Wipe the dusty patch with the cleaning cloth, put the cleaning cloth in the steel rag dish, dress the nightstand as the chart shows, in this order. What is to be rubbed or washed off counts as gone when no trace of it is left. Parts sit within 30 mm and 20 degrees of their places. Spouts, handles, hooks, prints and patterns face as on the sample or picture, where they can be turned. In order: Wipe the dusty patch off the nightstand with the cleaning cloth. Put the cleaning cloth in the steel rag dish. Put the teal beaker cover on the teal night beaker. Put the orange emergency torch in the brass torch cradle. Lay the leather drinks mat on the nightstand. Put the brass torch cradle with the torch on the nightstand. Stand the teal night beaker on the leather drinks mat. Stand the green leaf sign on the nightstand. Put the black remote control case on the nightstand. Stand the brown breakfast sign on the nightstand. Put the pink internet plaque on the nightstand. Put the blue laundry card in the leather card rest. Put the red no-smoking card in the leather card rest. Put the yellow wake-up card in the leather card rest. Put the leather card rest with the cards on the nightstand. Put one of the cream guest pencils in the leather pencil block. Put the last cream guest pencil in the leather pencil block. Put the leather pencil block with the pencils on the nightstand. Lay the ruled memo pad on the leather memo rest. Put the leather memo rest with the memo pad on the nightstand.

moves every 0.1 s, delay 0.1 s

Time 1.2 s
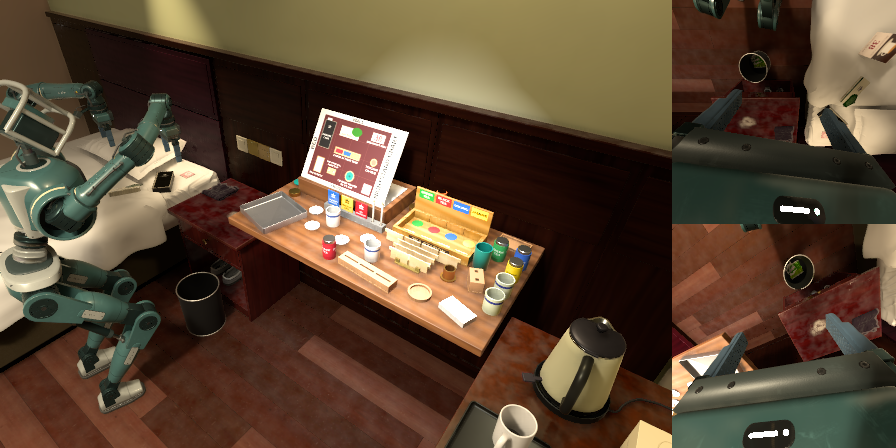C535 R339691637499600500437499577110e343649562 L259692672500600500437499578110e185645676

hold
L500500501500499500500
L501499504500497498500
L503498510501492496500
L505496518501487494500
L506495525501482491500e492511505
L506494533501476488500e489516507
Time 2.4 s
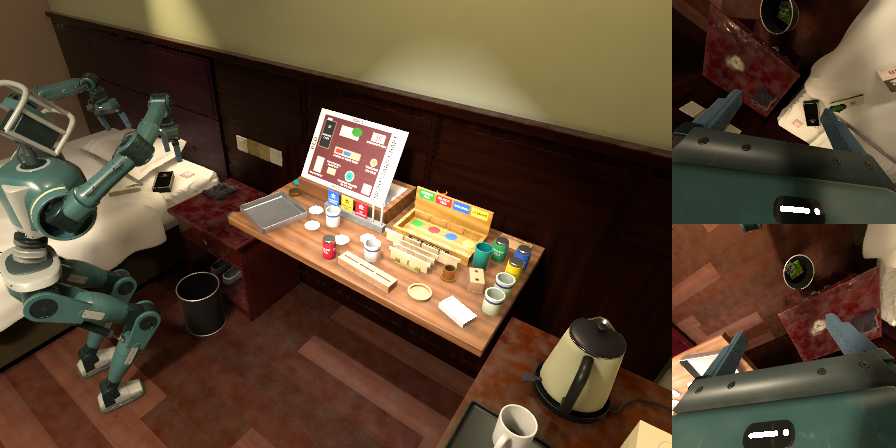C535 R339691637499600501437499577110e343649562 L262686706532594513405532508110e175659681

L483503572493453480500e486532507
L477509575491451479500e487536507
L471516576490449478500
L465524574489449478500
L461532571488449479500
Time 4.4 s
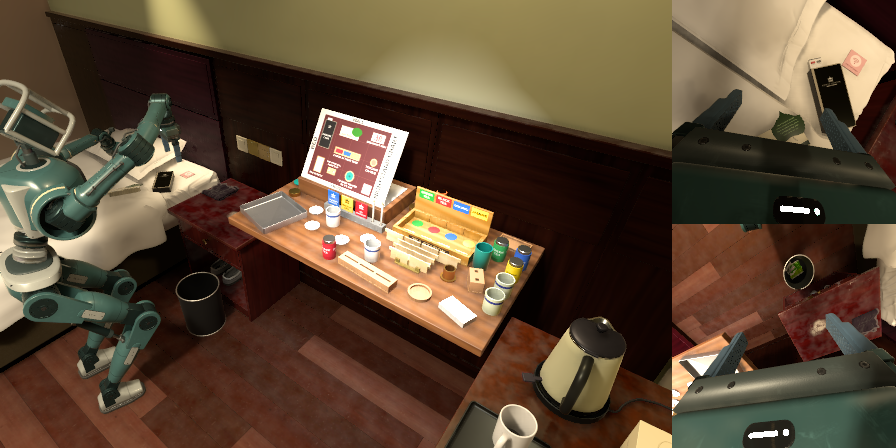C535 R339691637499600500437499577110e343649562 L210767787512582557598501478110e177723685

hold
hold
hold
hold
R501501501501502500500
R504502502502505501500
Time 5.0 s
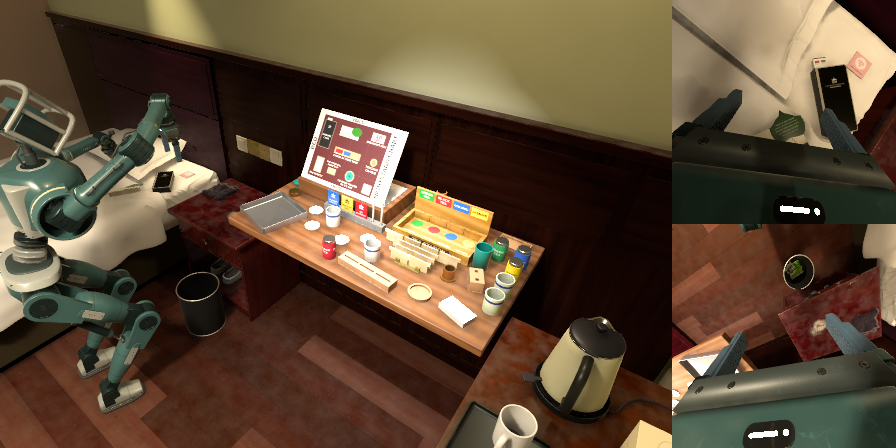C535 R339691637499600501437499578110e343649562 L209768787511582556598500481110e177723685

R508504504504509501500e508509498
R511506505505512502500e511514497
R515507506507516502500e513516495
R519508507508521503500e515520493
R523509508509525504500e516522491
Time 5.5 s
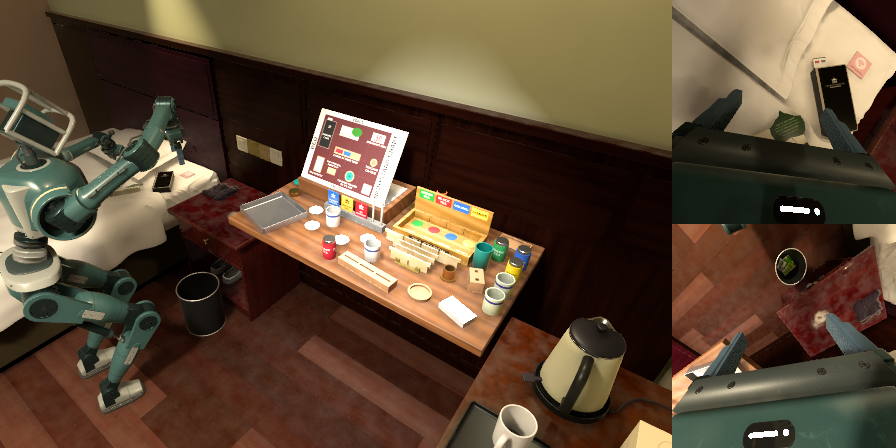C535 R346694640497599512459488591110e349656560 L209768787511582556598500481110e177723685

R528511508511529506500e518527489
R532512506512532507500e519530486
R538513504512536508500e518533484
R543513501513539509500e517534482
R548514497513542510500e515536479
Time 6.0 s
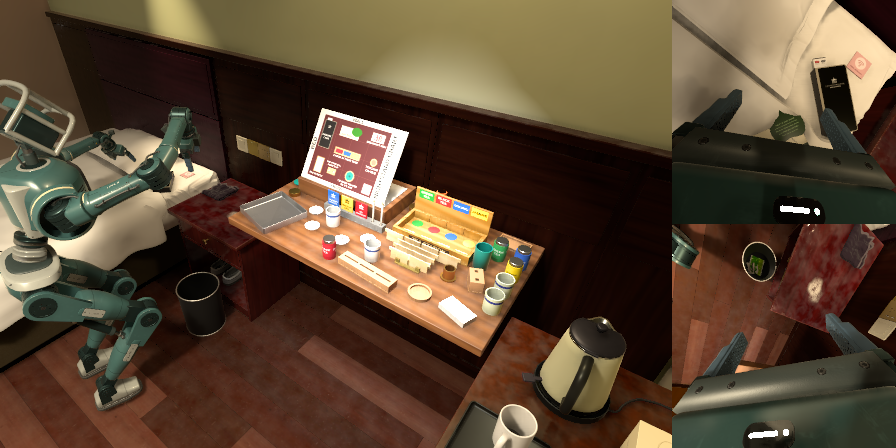C535 R362700643497595531513469594110e358672553 L209768787511582556598500481110e177723685

R552515492514544511500e513536477
R556516486514545512500e510535473
R559517480515546513500e508534472
R561517473515546513500e505534470
R561517466515546512500e502532470 Le500501500
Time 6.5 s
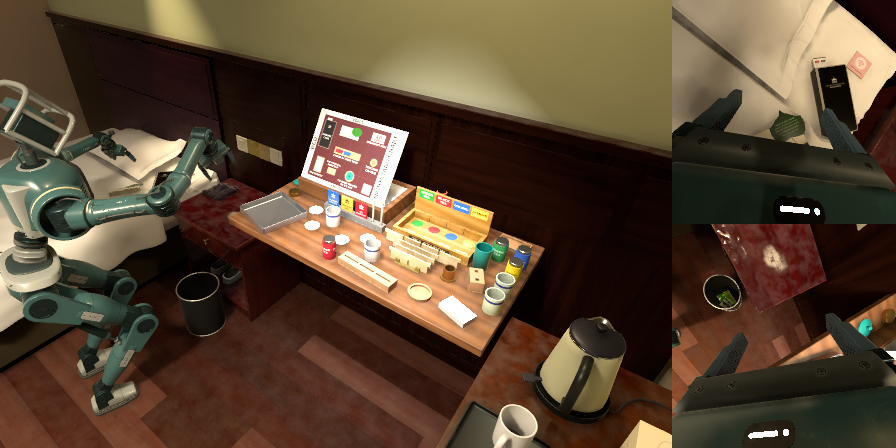C535 R394709634514584553586463535110e363691539 L209768787511582556598500481110e177724685

R560516460515545510500e500529469
R558514455515544509500e498524469
R554513452515541508500e496523471
R550511450515538507500e495520473 L500501500
R544509449514535505500e494516474
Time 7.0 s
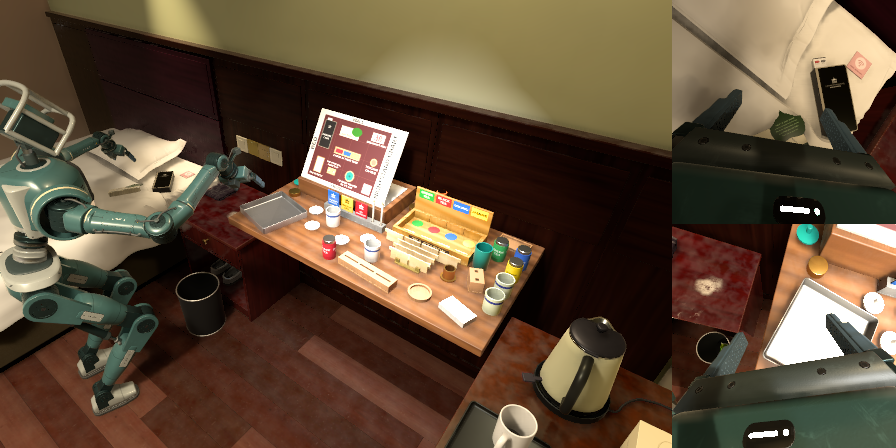C535 R422716613540575553590479462110e362704523 L209768787511582556598500481110e177724685

R539507450512531503500e493512475
R532504454511527501500e494510479
R526502459510523501500e494507481
R520501466508519500500e495505485
R516499472506514499500e496503488
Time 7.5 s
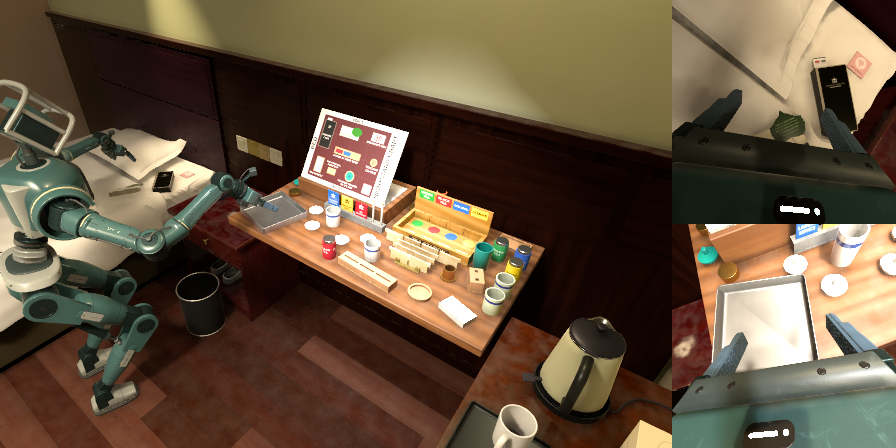C535 R440719588561567542560495420110e358709512 L209769787511582556598500481110e178724685

R511499480505510499500e497503492
R506500488503506500500
R502500496
hold
hold
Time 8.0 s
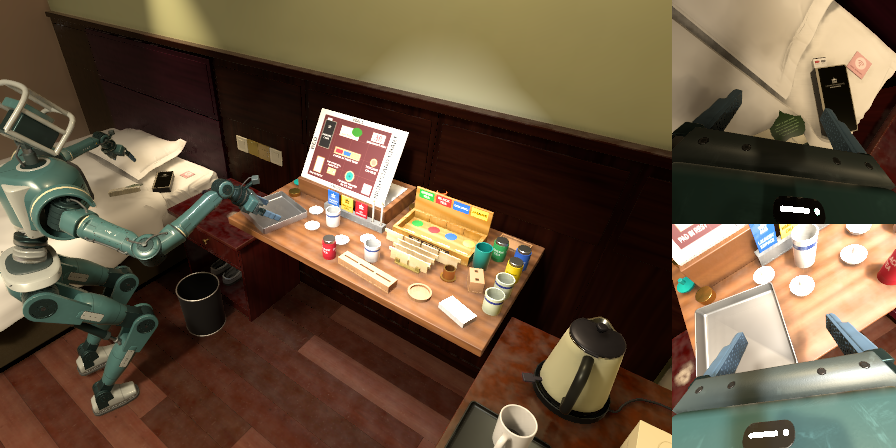C535 R444719581567564538549500413110e357709510 L209768787511582556598500481110e178723685

R500501500500500500500
hold
R500500500 B502499493
B506497479
B512494463
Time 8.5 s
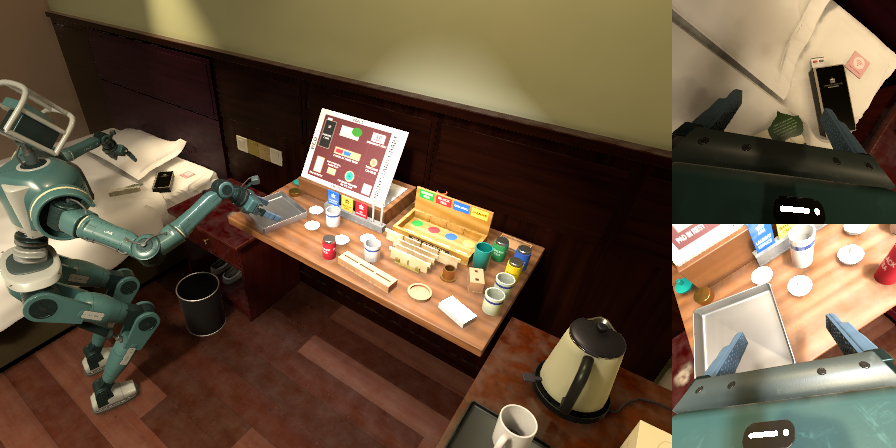C535 R445719576568564536547500412110e357710507 L216769788513582556598500479110e181723687

B516491449
B519488438
B521487431
B522487427
B522487428
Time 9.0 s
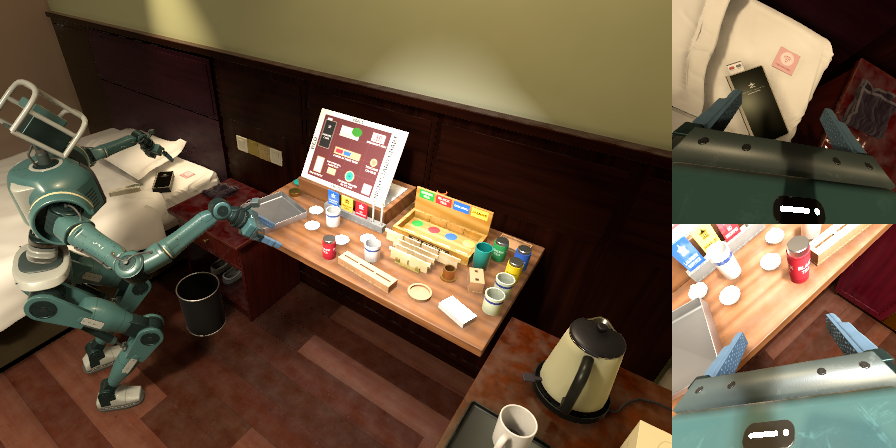C535 R453719525574564518523500403110e351710484 L284769788526582551589500455110e221723698

B521488432
B518489440
B514492452
B510495467
B506497483
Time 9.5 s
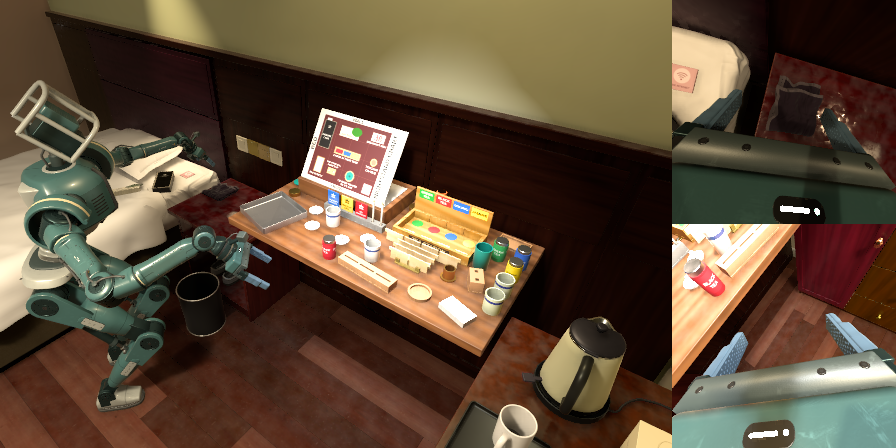C535 R450719490576564505506500400110e342710464 L330768778534582546580500440110e257723700

hold
hold
hold
hold
hold
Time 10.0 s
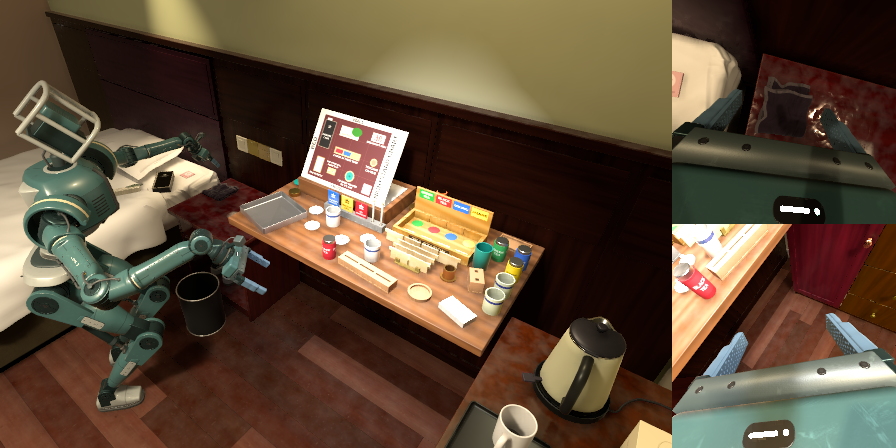C535 R450719489576564504505500400110e341710464 L332768777535582546580500439110e258723700

hold
R500501500 L500501500
R500504500e500504500 L500504500e500504500
R500511500e500511500 L500511500e500511500
R500518500e500518500 L500518500e500518500
R500524500e499522500 L500524500e500522500
R500526500e499523499 L500526500e501523499
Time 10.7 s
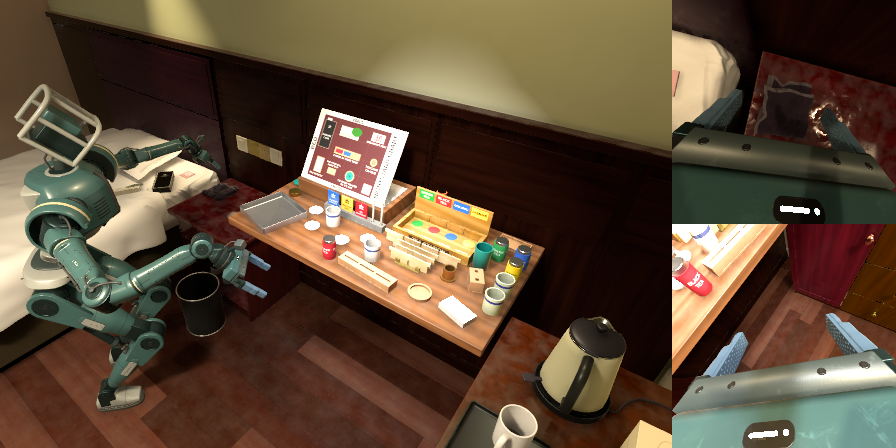C535 R450726489576564504505500400110e341716463 L332776777535582546580500439110e258730700

R500524500e499522500 L500524500e501522499
R500521500e500520500 L501521500e501520500
R500519500e500519500 L500518500e500519500
R500517500e500518500 L500517500e499518500
R500518500e500518500 L500518500e500519500
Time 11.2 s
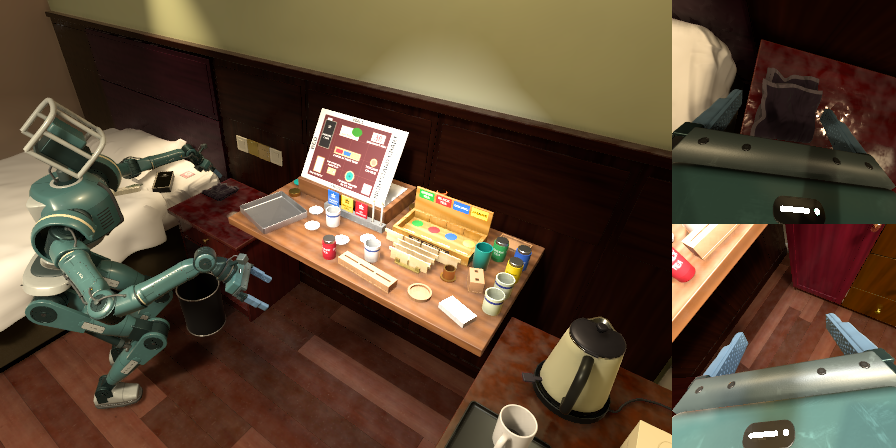C535 R450737489577564504505500400110e341727463 L332787777535582546580500439110e258741700

R500519500e500519500 L500519500e500520500
R500519500e500520500 L500520500e500520500
R500519500e500520500 L500519500e500519501
R500520500e500520500 L500520500e500520500
R500520500e500520500 L500519500e500520500
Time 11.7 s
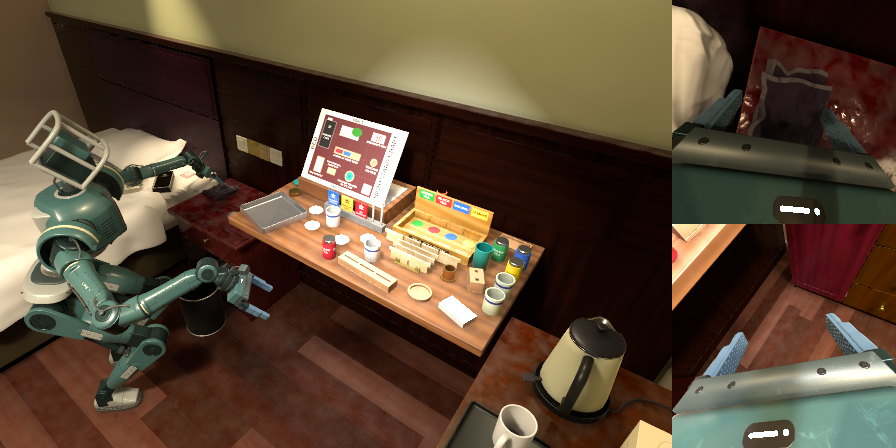C535 R450748489576564504505500400110e341737463 L332797777535582546580500440110e258751700

R500516500e501519500 L500516500e499519501
R500509500e502514501 L500509500e499513502
hold
hold
hold
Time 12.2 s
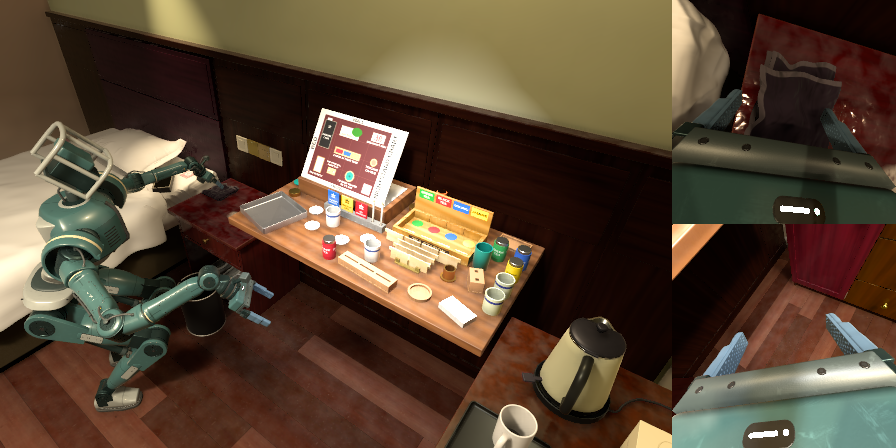C535 R450752489576564504505500400110e342743464 L332802777535582546580500439110e258757700

hold
hold
L507500499500500500470
L514500498500501500500
L517501498
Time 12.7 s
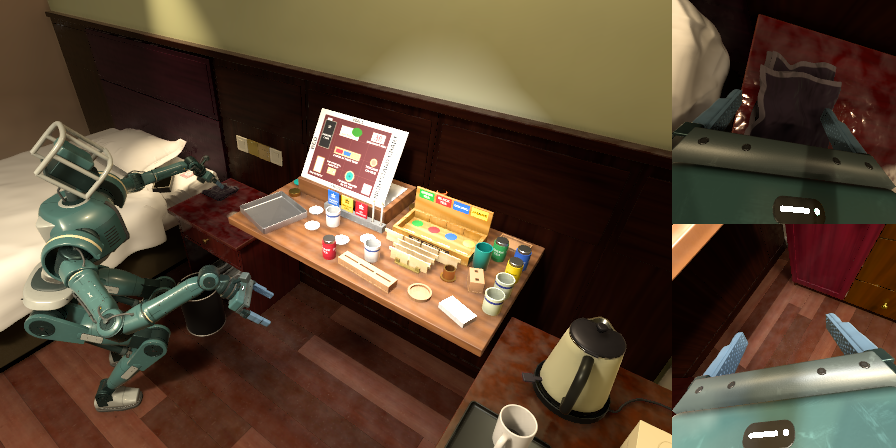C535 R450752489576564504505500400110e342743464 L335802777535582545579500439098e261757700

L516500498
L510500499
hold
hold
hold
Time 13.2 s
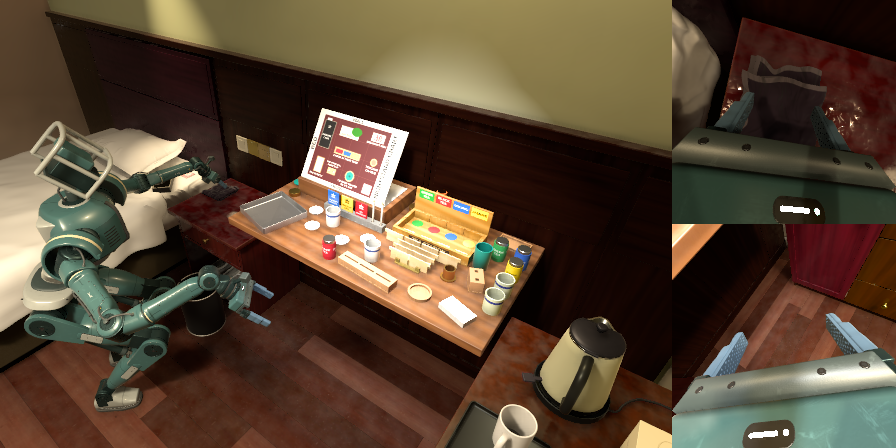C535 R450752489576564504505500400110e342743464 L339802776535582545579500439080e265758700

hold
hold
hold
L499500500
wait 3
L500505501
L500511502
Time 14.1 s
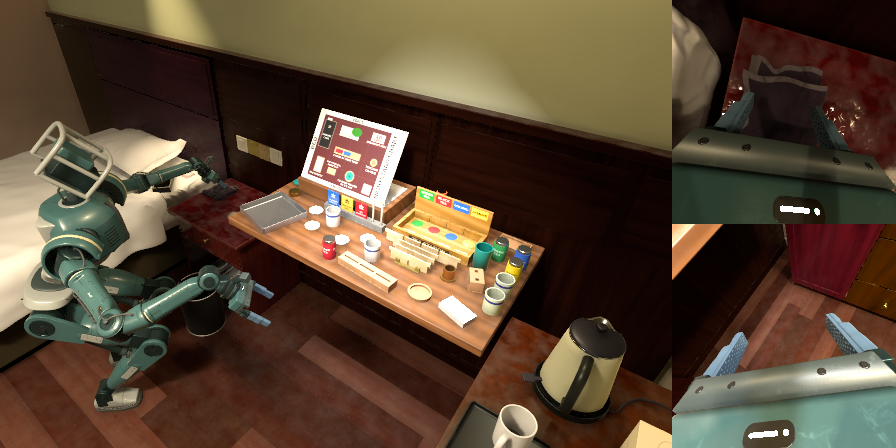C535 R450752489576564504505500400110e342743464 L339802776535582545579500439080e265758700

L501519503
L502523504
L504524504
L504521504
L503516503500500501500
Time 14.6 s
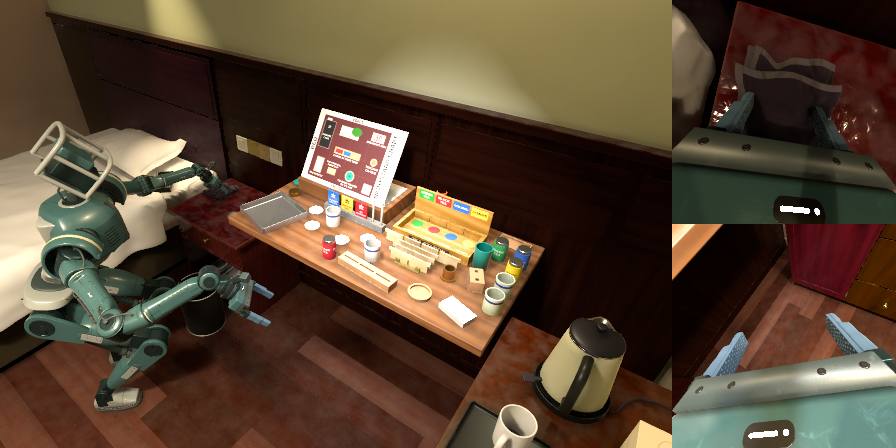C535 R450752488577564504505500400110e342743464 L340812779536581546579500439080e270761698

L501518501499501502490
L499518499499500502490
L498518498499500502490
hold
hold
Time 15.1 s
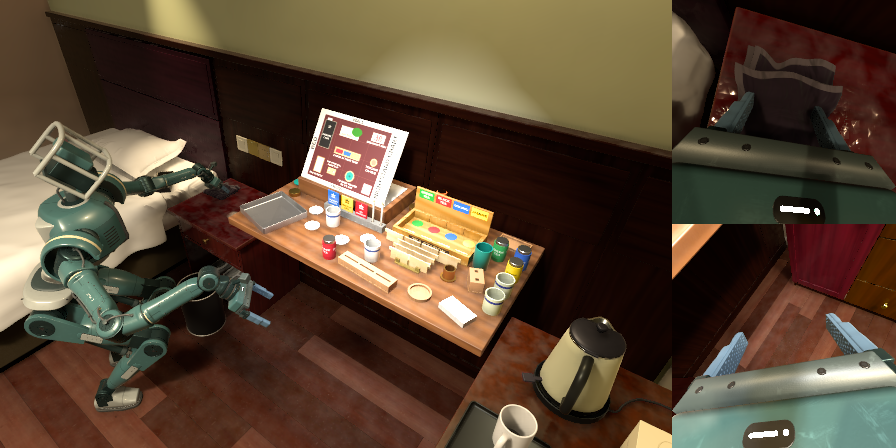C535 R450752488577564504505500400110e341743464 L341812780537580547579500439072e272761697

L498518497497500502490
L498518497497500502490
L498518497498500503490
L498518496498500503490
L498518496497500503490
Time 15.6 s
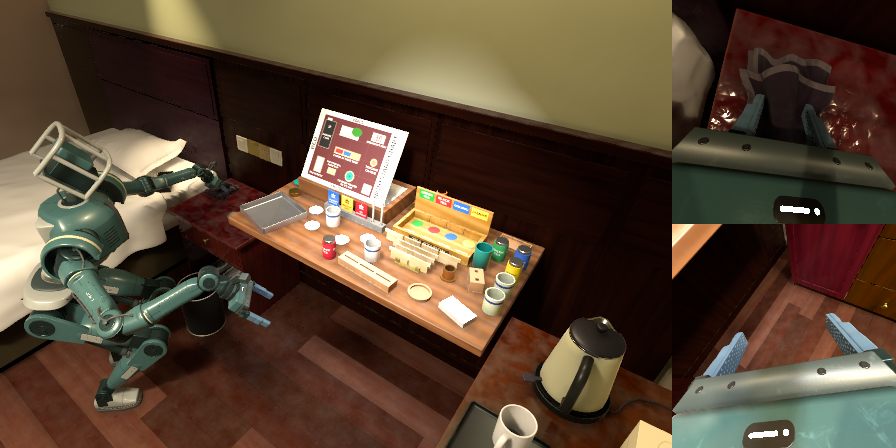C535 R450752488577564504505500400110e341743464 L341812780537580547579500439048e272761697

L497518496497500503490
L498518496497500503490
L497518497497500502490
L497518497498500502490
L497518497498500503490
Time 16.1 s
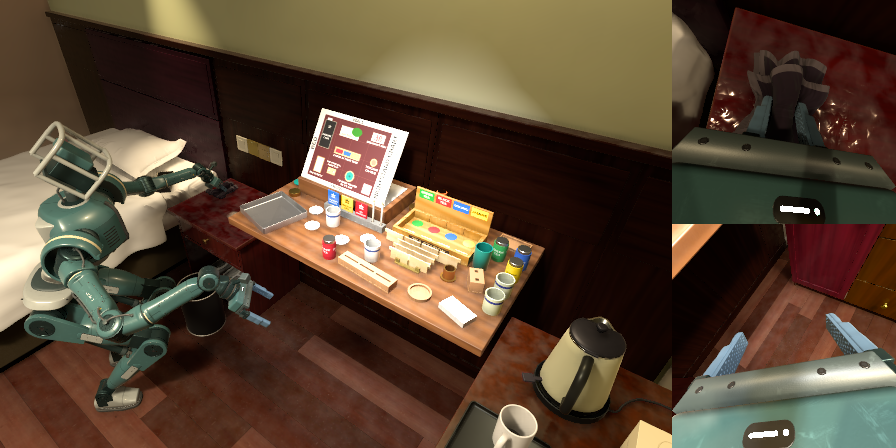C535 R450752488577564504505500400110e342743464 L341812780537580547579500439027e272761697

L498518496497500503490
L498518496497500503490
L497518497497500503490
L497518497497500503490
L497518497497500502491
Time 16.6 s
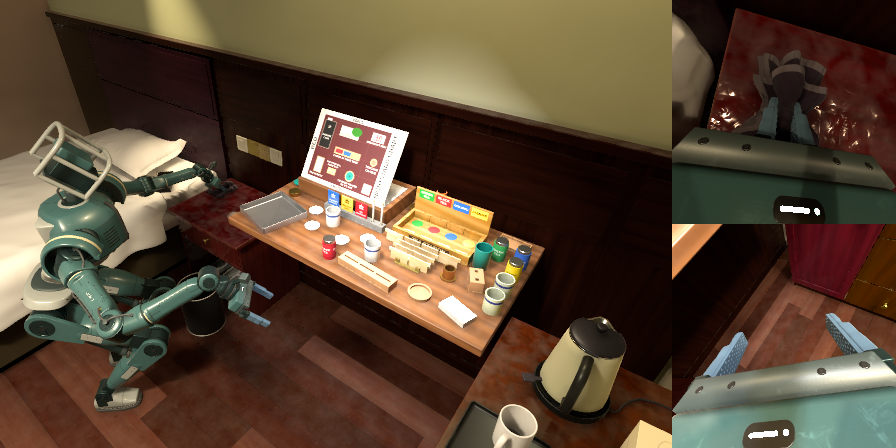C535 R450752488577564504505500400110e342743464 L341812780537580547579500439016e272761698

L497518496498500502492
L497518496498500503492
L497518497497500503492
L497518497497500503492
hold
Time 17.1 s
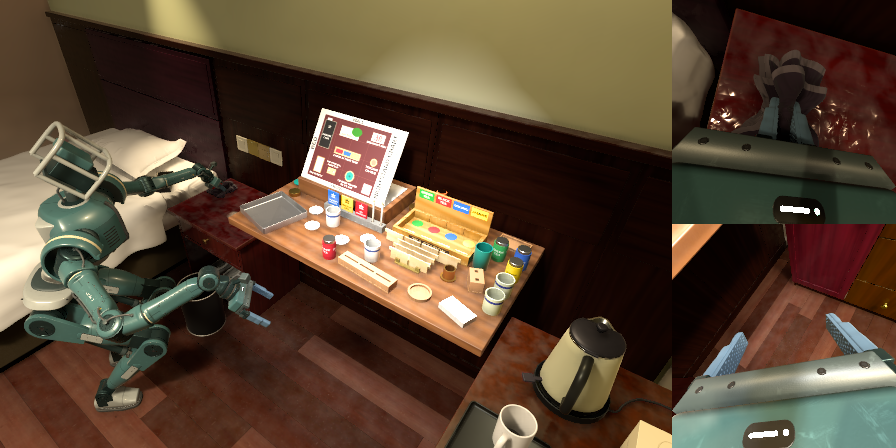C535 R450752488577564504505500400110e342743464 L341811780537580547579500439015e272761698

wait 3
L497513497
L497505496
L499494496
L501483495
L507479491
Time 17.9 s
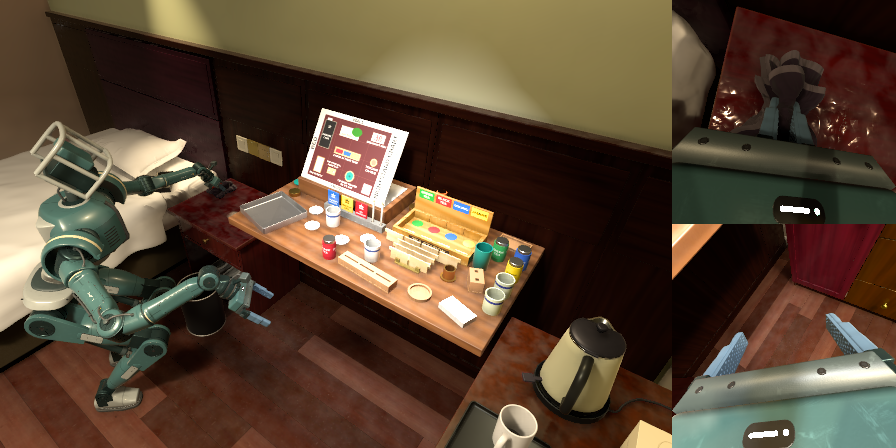C535 R450752489576564504505500400110e342743464 L340810779535582546579500439014e270760699

L512484484
L520495473e499507496
L527501465
L532503460
L533504458
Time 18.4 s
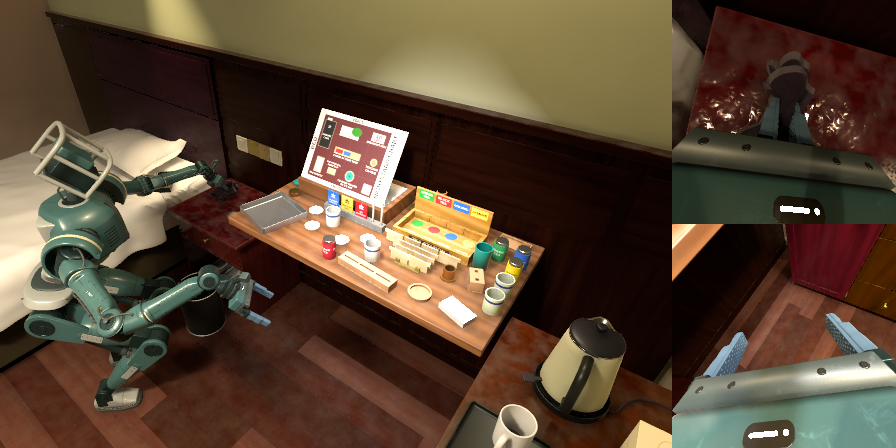C535 R450752489576564504505500400110e341743464 L350805766535582546579501439014e270763697

L533504457
L533504458
L531503461
L527503465
L519502475
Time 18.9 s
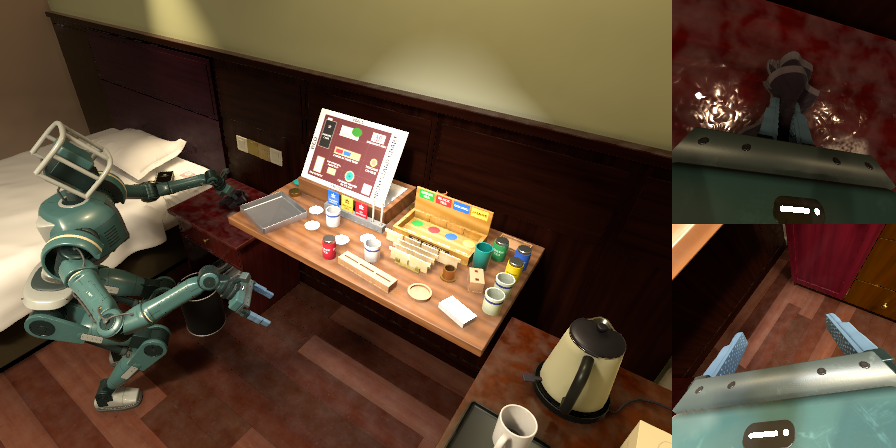C535 R450752489576564504505500400110e341743464 L368807743535582545579500439014e279768692

L512502485
L506501492
hold
hold
hold
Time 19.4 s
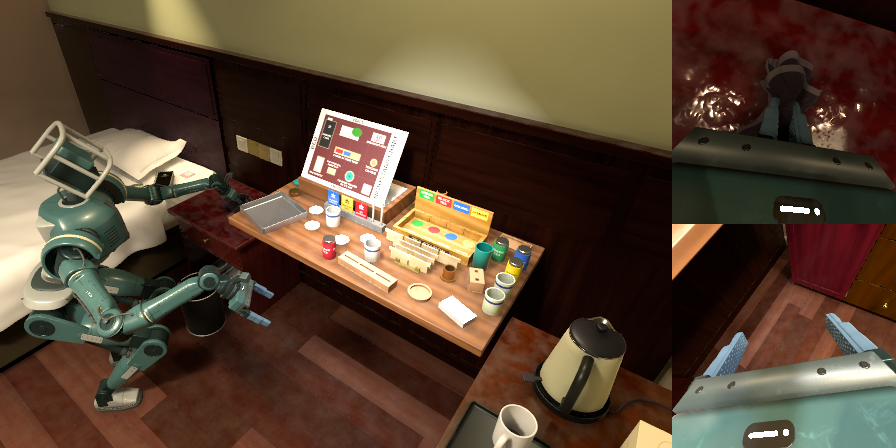C535 R450752489576564504505500400110e341743464 L371807738535582545579500439014e281769691

hold
L502506499
L504512497
L506517495e503501499
L508519493e505499500
L511519491e509500497
L515522486e514501494
